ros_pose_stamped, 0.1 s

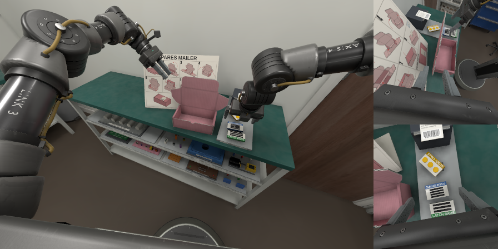R 570 -185 98, 44 -9 -89, -18 -98 1, 110. L 700 165 229, -11 -66 -74, -98 18 -2, 35. Base. Head 6 46. Camera 131 8 484, 70 7 -71, 11 -99 0
right_pose: {position: {x: 0.5703, y: -0.1851, z: 0.0978}, orientation: {x: 0.969, y: -0.088, z: 0.229, w: 0.024}}
right_gripper: {position: 0.1100}
left_pose: {position: {x: 0.7001, y: 0.1647, z: 0.2287}, orientation: {x: 0.596, y: -0.719, z: 0.236, w: 0.271}}
left_gripper: {position: 0.0346}
base: {forward: 0.0000, left: 0.0000, turn_left: 0.000}
head: {pan: 0.107, tilt: 0.796}

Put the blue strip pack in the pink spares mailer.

right_pose: {position: {x: 0.5746, y: -0.1857, z: 0.0816}, orientation: {x: 0.969, y: -0.088, z: 0.229, w: 0.024}}
right_gripper: {position: 0.1010}
left_pose: {position: {x: 0.6999, y: 0.1648, z: 0.2286}, orientation: {x: 0.596, y: -0.719, z: 0.236, w: 0.271}}
